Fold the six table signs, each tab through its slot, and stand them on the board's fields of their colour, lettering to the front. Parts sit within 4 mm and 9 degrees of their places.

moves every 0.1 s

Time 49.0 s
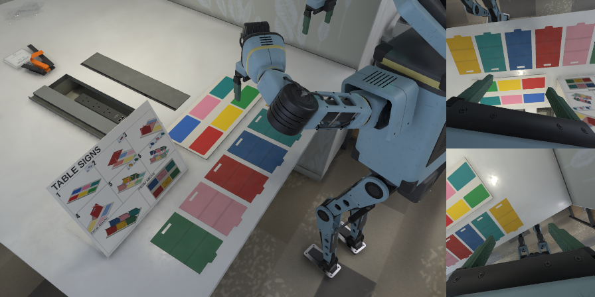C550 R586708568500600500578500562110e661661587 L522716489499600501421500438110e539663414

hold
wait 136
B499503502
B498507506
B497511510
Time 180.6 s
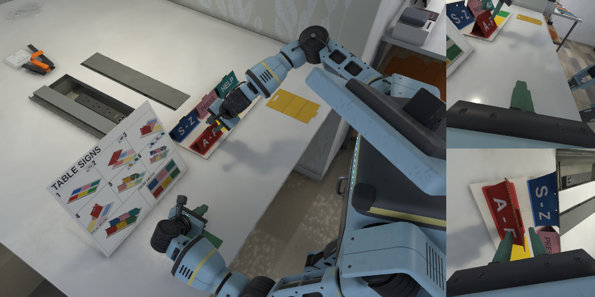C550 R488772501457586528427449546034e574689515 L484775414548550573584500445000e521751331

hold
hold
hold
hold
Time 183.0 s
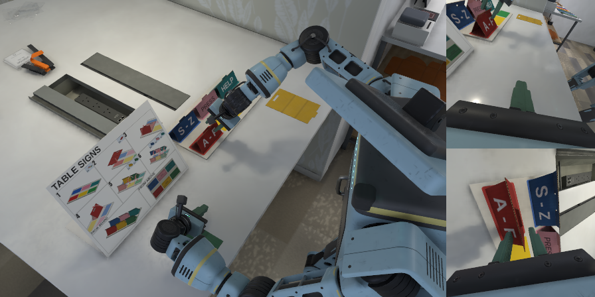C550 R488772501457586528427449546034e574689515 L484775414548550573584500445000e521751331

hold
hold
hold
hold
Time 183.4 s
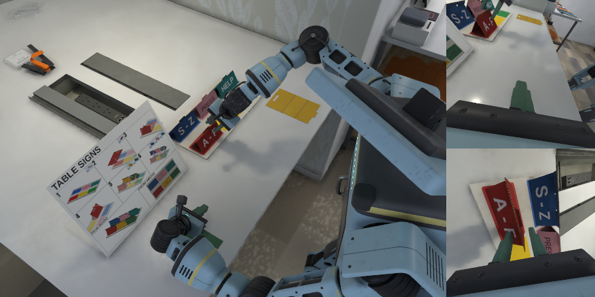C550 R488772501457586528427449546034e574689515 L484775414548550573584500445000e521751331

hold
hold
hold
hold
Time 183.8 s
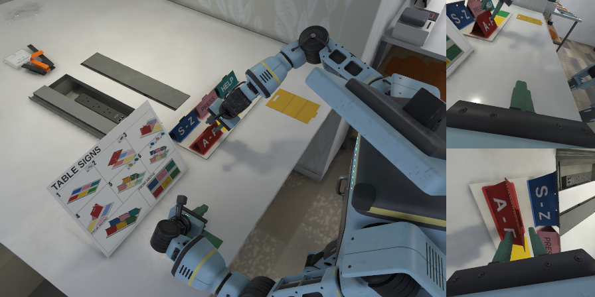C550 R488772501457586528427449546034e574689515 L484775414548550573584500445000e521751331

hold
R501484499499500498510
R502471496497500495500
R505473481496500494500e498482496
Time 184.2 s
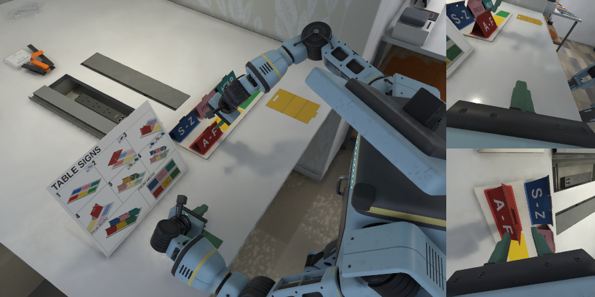C550 R489764500461588525425453548044e575686516 L484775415547550573584500445000e521751331

R509487465496500493500e491487492 L500501499
R511499453496500493500e485493488 L500502499
R512506448496500493500e482498485
R513510446495501493500e479501483
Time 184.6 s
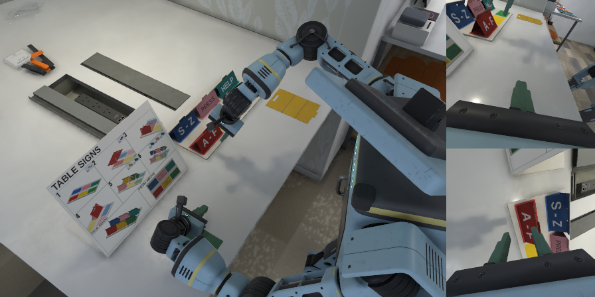C550 R494764479470593520421464550044e569682511 L484775414547550573584500445000e521752331

R513512447495501493500e479503482 L500501500
R513513447495500493500e478505480 L500502500
R512510447495500494500e479505478
R513511447495500493500e478507477 L500501500
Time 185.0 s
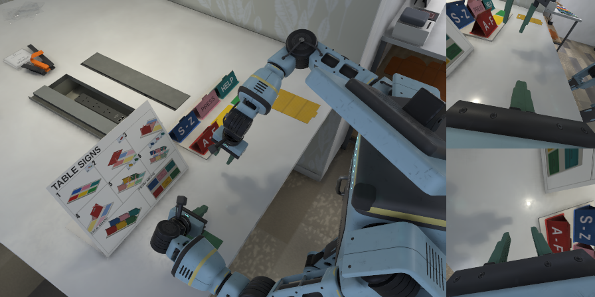C550 R499768459479597514419474553044e560684502 L484776414547550573584500445000e521751331

R513511446495500493500e478508475
R513511447496500493500e478509473 L500501500
R512510447496500493500e480510471 L500500500
R513511447495500493500e481513471
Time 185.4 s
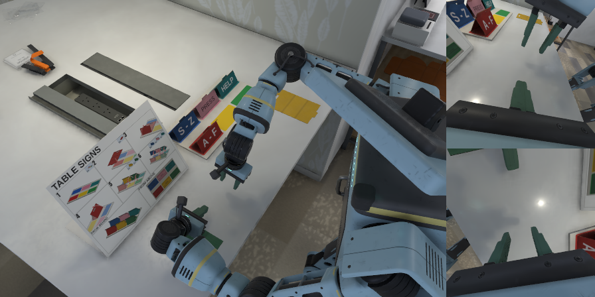C550 R505773433490599507417488554044e550688490 L484776414548550572584500445000e522752331

R513510447495500494500e483512470
R513511447495500493500e484514468 L500501500
R512510448495500493500e485515467
R511509455496500495500e489513472 L500501500
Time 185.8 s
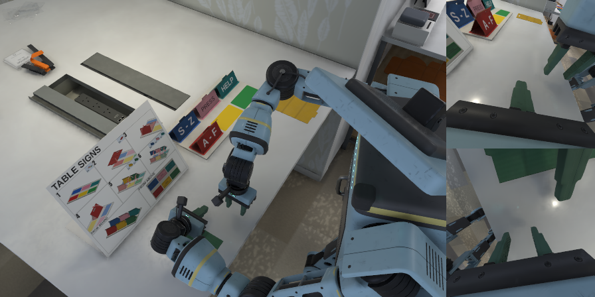C550 R511778410501600500416500555044e543693476 L484777414548550572584500445000e522752331

R509507467497500496500e492511479
R505503482e496505488
hold
R499499500 L500500500
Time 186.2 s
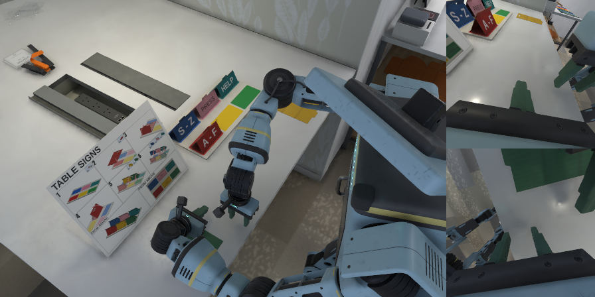C550 R512779404503600498416503555044e541696470 L484777414548550573584500445000e522752331

hold
hold
hold
hold
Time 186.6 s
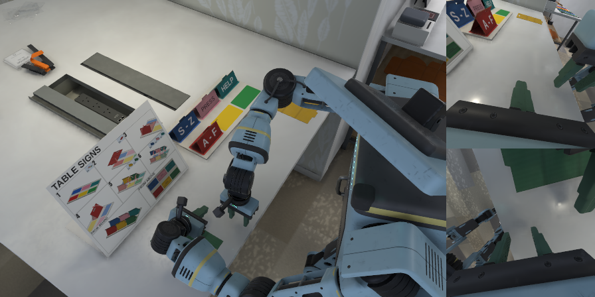C550 R512779404503600498416503555044e541696470 L484777414548550573584500445000e522752331

L500499500
hold
hold
hold
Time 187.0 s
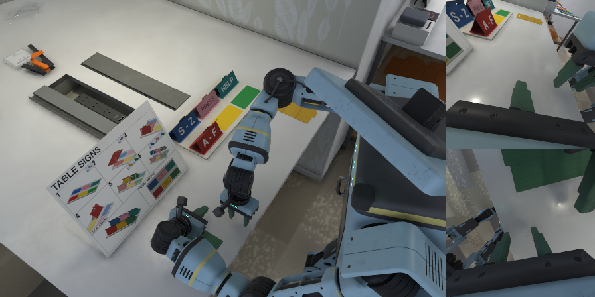C550 R512779404503600498416503555044e541696470 L484776414548550573584500445000e522752331

hold
B500503500
B501508500
B503514500
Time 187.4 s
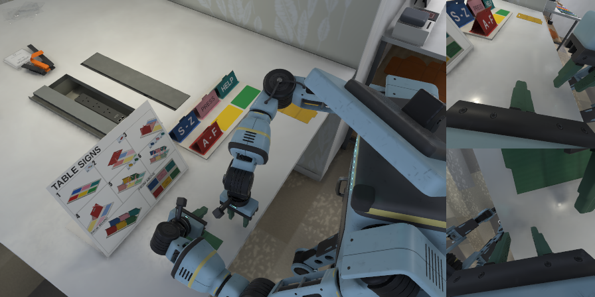C550 R512779402503600498416503555044e540696469 L483776413547550572584500445000e521752330

B504520500
B505526500
B506530500
B506532500
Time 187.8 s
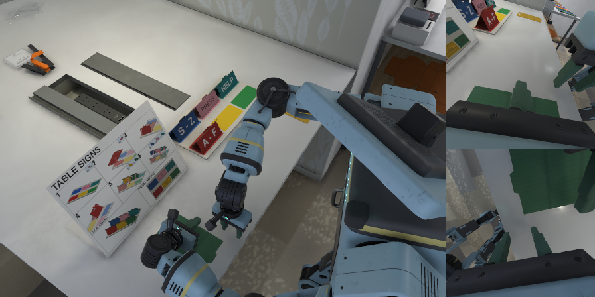C550 R506779392503600498416503555044e535696460 L477776402547550572584500445000e516752320

B506534500
B506535499
B507535499
B507534500
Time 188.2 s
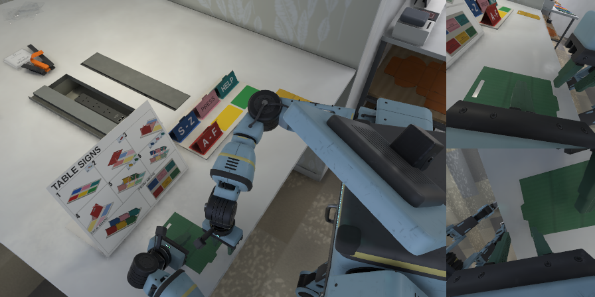C550 R500779380503600498417503555044e528696446 L471776390548550572583500445000e509752307

B506532500
B505528500
L501500500 B504523500
B503518500
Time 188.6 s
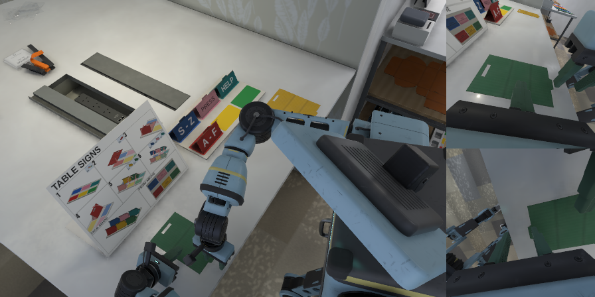C550 R493779367503600498416503555044e522696435 L464777377548550573584500445000e503752295

R501500501 B503513500
B502508500
hold
hold
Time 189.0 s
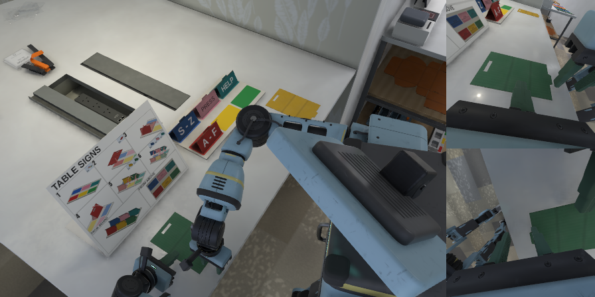C550 R491779365503600498417503555044e520696431 L463777375548550573584500445000e501752292

hold
hold
hold
hold
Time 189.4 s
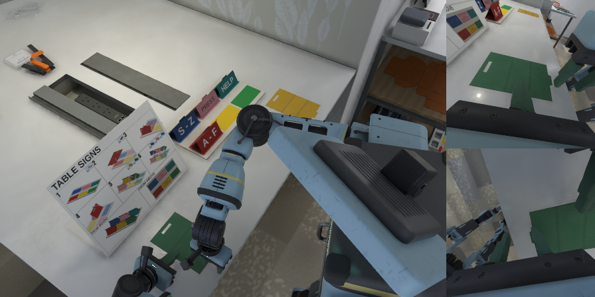C550 R492779365503600498416503555044e520696432 L463777375548550572584500445000e501752292

hold
hold
hold
hold
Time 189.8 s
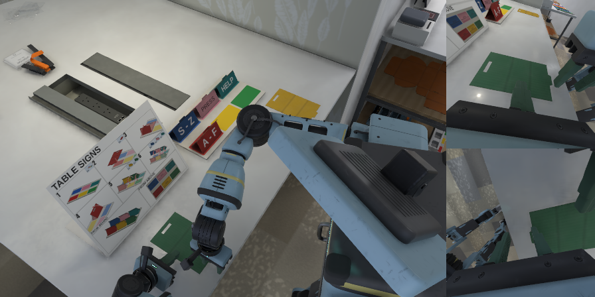C550 R492779365503600498416503555044e520696431 L463777375548550572584500445000e501752292

R506511495 L500510507
R512521492 L501520513
R509520494 L502522510500499500500
R500512500 L500517504
